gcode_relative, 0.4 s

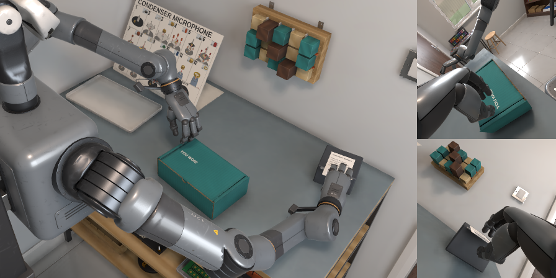R 739 -394 80, 76 23 -61, 59 17 79, 32, tips 17 23 123, 26 71 125, 6 71 124, -15 71 121. L 496 9 143, -1 -1 -100, 4 100 -1, 22, tips 17 -28 123, 25 -66 125, 6 -66 125, -14 -67 121. Camera -245 -700 1059, 58 47 -67, 67 -73 7

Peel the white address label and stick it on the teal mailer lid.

T1 G91 G1 X11.3 Y4.1 Z-1.2 A0.1 B0.0 C-0.4 S31.9
T2 G91 G1 X0.0 Y0.3 Z0.0
